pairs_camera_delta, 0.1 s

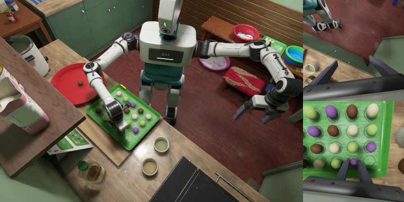R -180 173 991, -4 53 85, 64 66 -39, 33. L 477 87 815, -4 53 85, 99 12 -4, 128. Base. Camera 989, 4 -53 -85

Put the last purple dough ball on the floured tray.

R: position x=+0 y=+0 z=+1 rotation rx=-0.2 ry=+0.0 rz=-0.1 grip=+14 | L: position x=+0 y=+0 z=+0 | base forward=+0 left=+0 turn_left=+0.0
